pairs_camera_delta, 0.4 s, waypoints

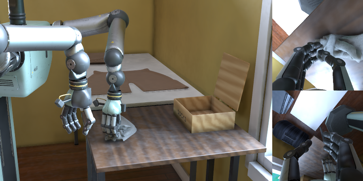R -193 129 1232, -3 95 32, -84 -20 50, 31, tips 0 -25 145, 23 24 147, 0 24 146, -23 24 146. L -99 177 1507, -7 98 18, 47 -13 87, 1, tips 0 11 145, 23 -1 146, 0 -9 148, -23 0 146. Base. Camera 677, 0 -95 -31

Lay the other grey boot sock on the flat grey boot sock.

R: position x=+0 y=+0 z=+1 grip=+1 thumb thumb_x=+0 thumb_y=+0 thumb_z=+0 index index_x=+0 index_y=+1 index_z=+0 middle middle_x=+0 middle_y=+0 middle_z=+0 ring ring_x=+0 ring_y=+0 ring_z=+0 | L: position x=+23 y=-27 z=+32 rotation rx=-14.6 ry=-2.2 rz=+7.0 grip=-1 thumb thumb_x=+0 thumb_y=-6 thumb_z=-3 index index_x=+0 index_y=+0 index_z=+0 middle middle_x=+0 middle_y=+7 middle_z=-3 ring ring_x=+0 ring_y=+1 ring_z=+0 | base forward=+0 left=+0 turn_left=+0.0
